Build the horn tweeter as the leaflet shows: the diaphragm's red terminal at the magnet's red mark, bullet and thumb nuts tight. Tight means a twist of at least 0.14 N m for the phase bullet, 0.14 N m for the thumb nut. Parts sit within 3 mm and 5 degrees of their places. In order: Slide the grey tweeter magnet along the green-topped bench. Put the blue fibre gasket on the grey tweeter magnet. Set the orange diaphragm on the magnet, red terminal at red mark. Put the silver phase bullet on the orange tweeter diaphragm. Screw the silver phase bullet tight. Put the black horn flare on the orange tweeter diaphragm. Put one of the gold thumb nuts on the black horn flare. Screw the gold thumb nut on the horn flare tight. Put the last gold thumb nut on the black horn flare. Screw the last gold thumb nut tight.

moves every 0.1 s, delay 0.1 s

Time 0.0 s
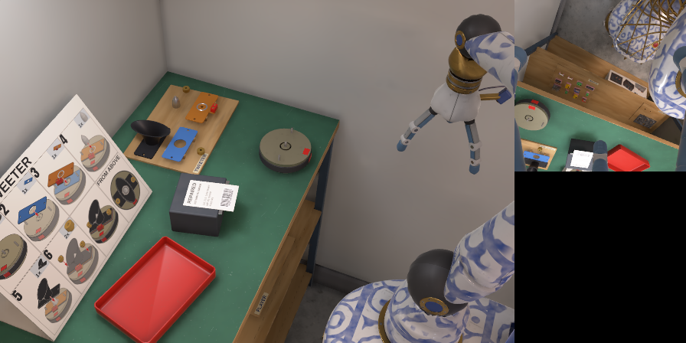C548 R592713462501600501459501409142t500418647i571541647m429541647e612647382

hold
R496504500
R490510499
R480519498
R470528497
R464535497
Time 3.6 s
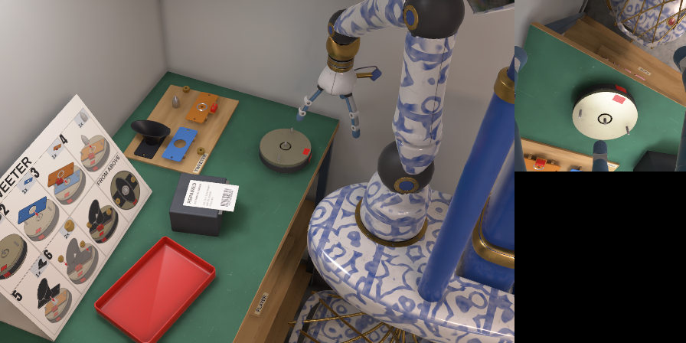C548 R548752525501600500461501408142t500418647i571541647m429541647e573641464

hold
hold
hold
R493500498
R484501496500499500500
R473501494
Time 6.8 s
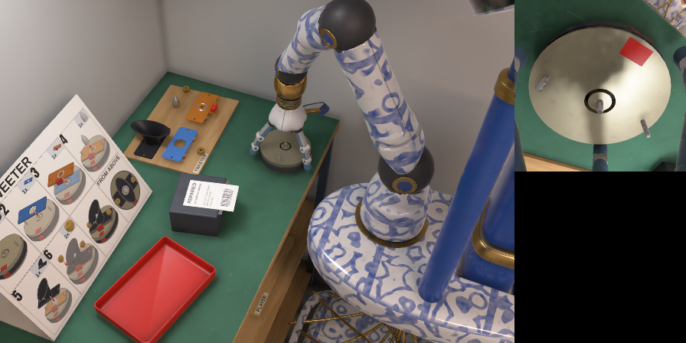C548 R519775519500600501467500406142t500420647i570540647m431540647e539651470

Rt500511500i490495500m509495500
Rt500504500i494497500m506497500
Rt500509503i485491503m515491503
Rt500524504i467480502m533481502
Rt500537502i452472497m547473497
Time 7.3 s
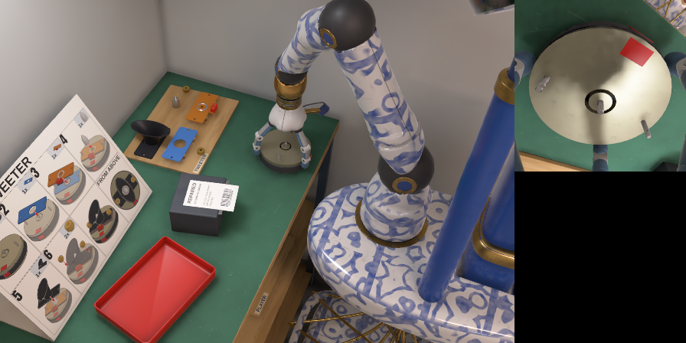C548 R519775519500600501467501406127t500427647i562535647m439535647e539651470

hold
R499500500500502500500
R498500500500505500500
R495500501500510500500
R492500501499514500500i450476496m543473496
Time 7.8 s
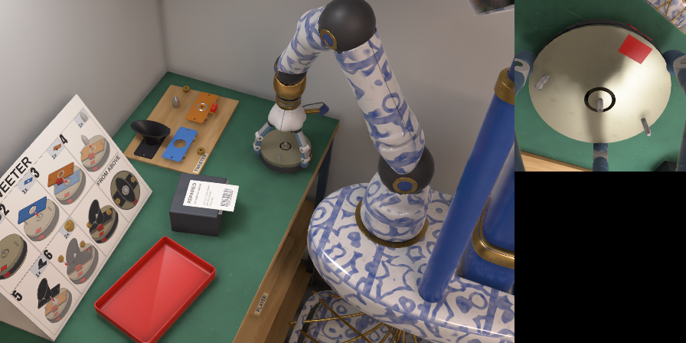C548 R518775519500600501463501407125t500427648i564532647m442536648e538651469

R490500501499517500500i447480496m538470496
R489500501500518500500i445483496m535469496
R488500502500518499500i443483496m534468496
R487500502500519499500
R486501503500519500500t501537501i444484496m534467496
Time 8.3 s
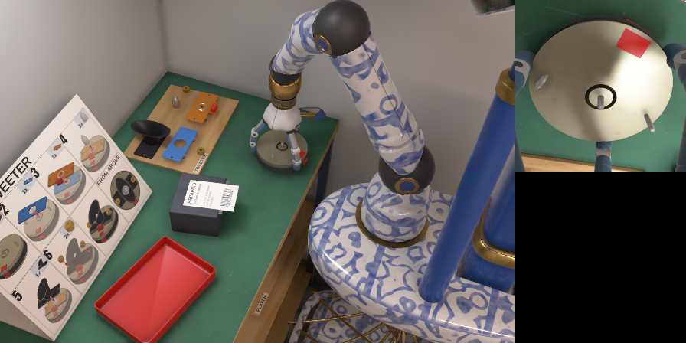C548 R514775519500600501437501422125t500427648i566531647m445536648e534653468

R487501503500518500500t501537501i443483495
R488501503499518499500e486508494
R487501503499519500500e485508494
R487501503500518500500
R487501503500518500500t501538501i445482495m537469496
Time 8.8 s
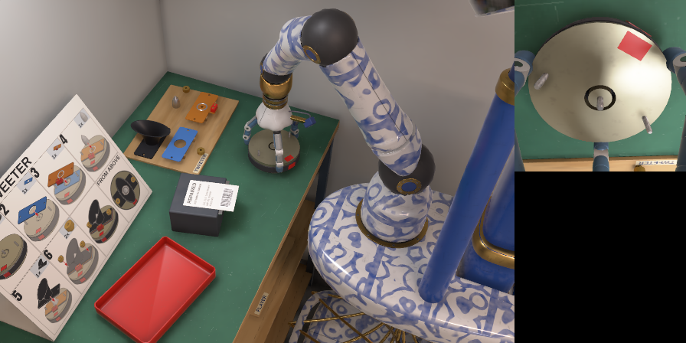C548 R510775520500600501419500442125t500427648i564532648m443534648e529655465

R487501503499518499500t501538501m537469496
R487501503499518499500t501538501
R487501503500518500500t502538501i445483495
R487501504500519500500t502538501
R488501504499519500500t502538501
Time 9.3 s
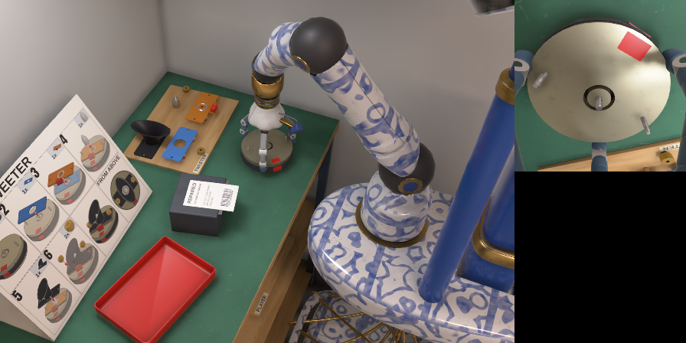C548 R505775520500600501406500467125t500426647i563533648m442532648e525658463

R488501503500517500500t502538501
R490501503500513500500t502539501i447481495e489509495
R492501503499510500500t502539501i447482495e490508496
Rt502539501e494505499
Rt502538502i448483495m539473496
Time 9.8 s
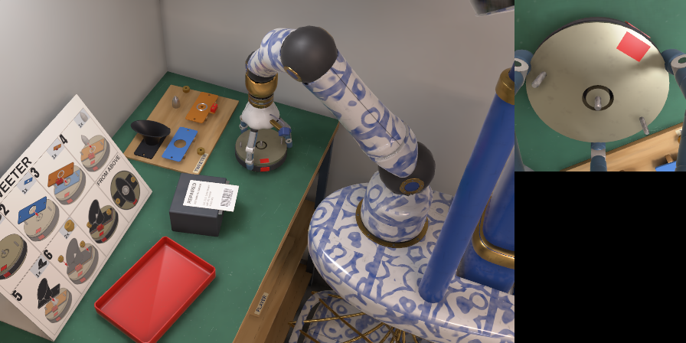C548 R502775520500600500401500487125t500425647i562532648m441530648e521661461

R500501502500499499500t502539501i449482495
R503501501500495499500t502529503i463483499m530480499
R503501501500496500500t501509502i487494502m511493502
Rt500498499i502497500m502501500
Rt500497500i503498501m501501501
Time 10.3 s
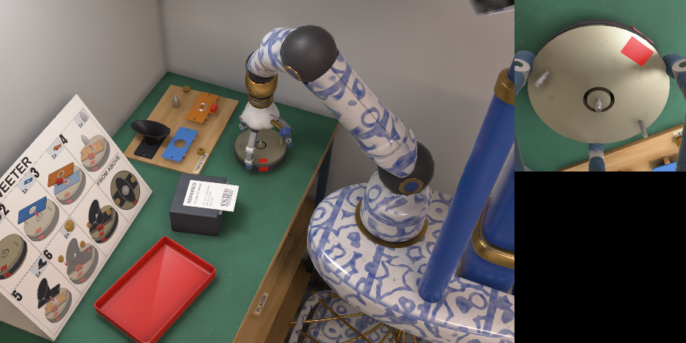C548 R503775520500600501401500483127t500426647i562537648m438531648e522660461

Rt500496500i502497501m500501501
Rt500496500i501498501m499501501
Rt500494499i504501500m496503500
Rt500494499i506503499m493507499
Rt500497500i505504499m494507499
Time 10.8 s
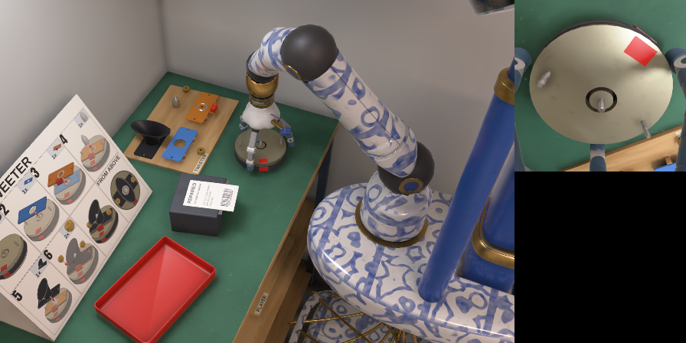C548 R503775521500600501401500483138t500419647i567536648m435534648e522660462

Rm496505499
Rt500501500i501502499m499503499
hold
Ri500501500
Ri500501500m499501500
hold
R500498500
R500491501
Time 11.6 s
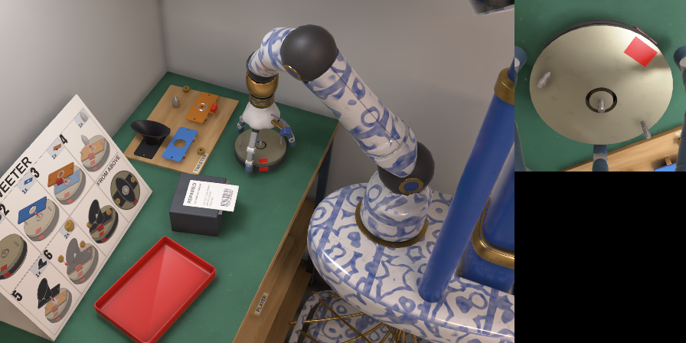C548 R503775521500600501401500483142t500418646i571541647m429541647e522660462

R500482501
R497474501500501500500
R492470501500502500500t500503500i498499500m503498500
R480470502500505499500t500509500i493496500m508495500
R468471504499508499500t500512500i490494500m510494500e490507492
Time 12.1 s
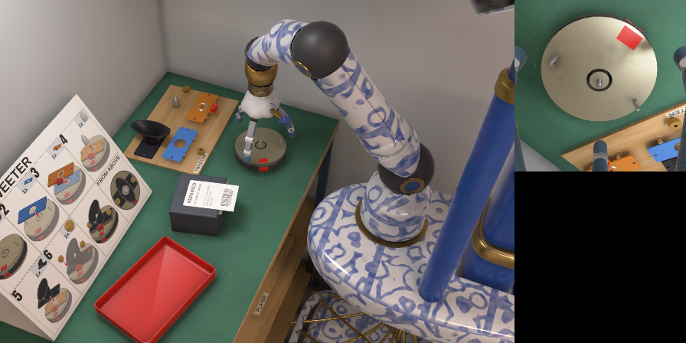C548 R501763521500600501401500485142t500420647i570540647m431540647e527656458

R457476506499511499500t500511500i490495500m509495499
R450481507500513500500t500508500i491495499m508495499
R447488507500514500500t500506500i491495500m509495500
R445495507499515501500t500505500i491494500m510494500
R445499508499515501500t500505500i490494500m510494500e470532512
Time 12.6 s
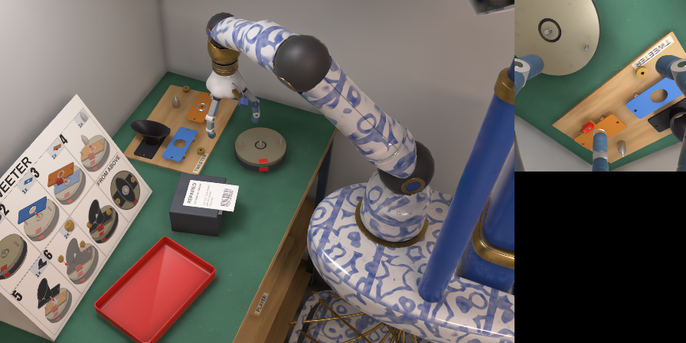C548 R477753524502600501400502507111t500435647i554532647m446531647e515667459

R445500508500515501500t500507500i496498500m504498500e472535515
R448503507500514501500t500508500i496498500m504498500e476535518
R454507506500512501500i499500500m501500500
R470514504499508501500t500504500i488493499m512493499
R485518502t500498500i499499500m501499500
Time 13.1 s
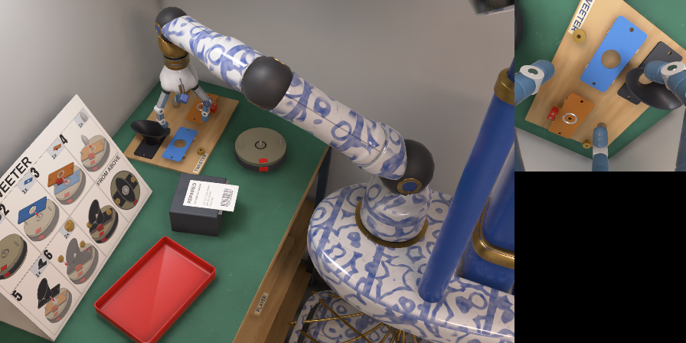C548 R451754527502600500405502531093t500445647i547527647m453527647e503684468

R495513501500501502500t500499500i499499500m501499500
Rt500502500i504502500m495502500
hold
Rm498501500
R500501499
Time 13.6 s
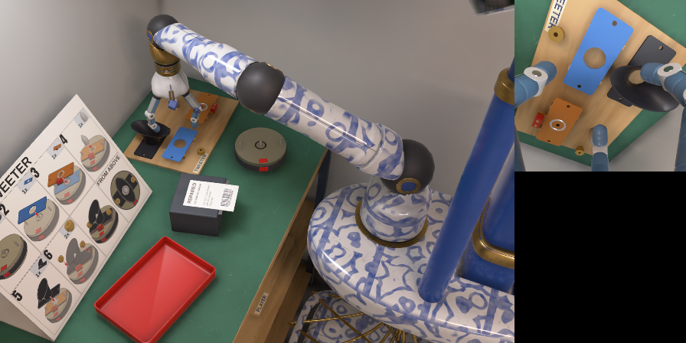C548 R448759527500600500405500532089t500447647i545526646m454526647e502685468

R500508496501500500500
R500516494502499500500t500503500i498499500m503499500
R499522494i496498500
R500525497501499500500t500506500i492495500m508496500
R500527499t500501500i499499500m501499500
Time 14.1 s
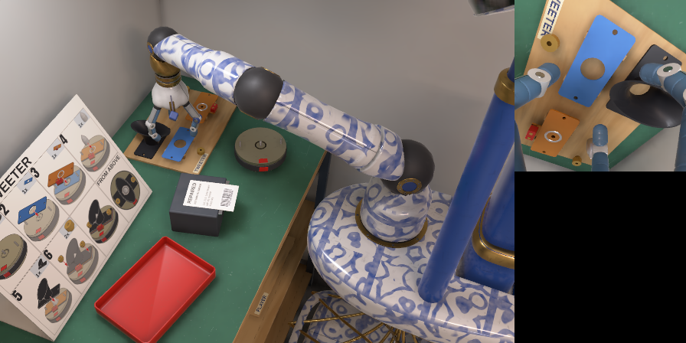C548 R448767525501600502405500531082t500450647i542524646m457525647e501687466

R500525499t500501500e494511497
R500520500t500499500
R500514500
R501507500
hold
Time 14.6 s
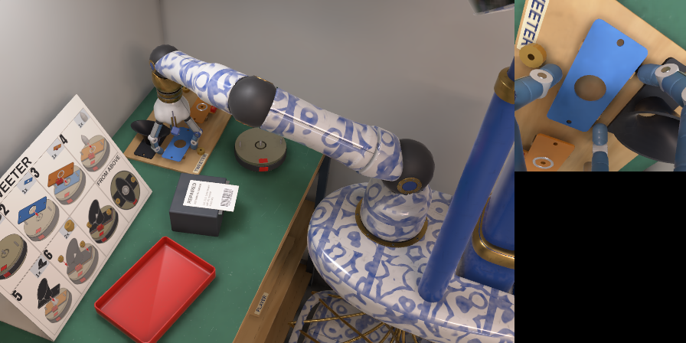C548 R448777525500600502405500531082t500451647i542524646m457524647e499691465

hold
Rt500503500i497499500m503499500
Rt500508500i493496500m507496500
Rt500501500i498499500m502499500
Rt500503499i495497499m505497499
Rt500505499i491494499m508496499
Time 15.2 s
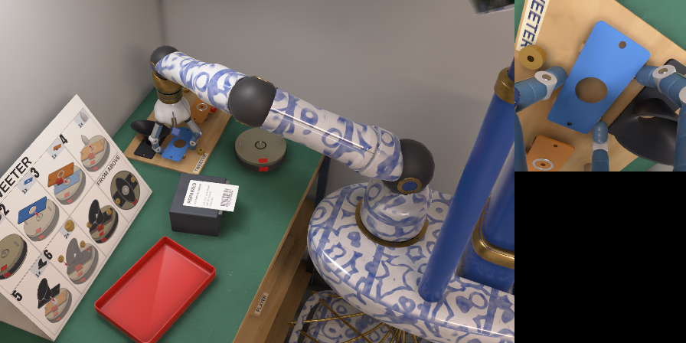C548 R448777525500600502405500531075t500455647i540523647m461522647e499691465

Rt500508498i489493498m510494498
Rt500506499
Rt500510499i490492498m511492498
Ri492492498m509491498
R501497500t500511499i493492499
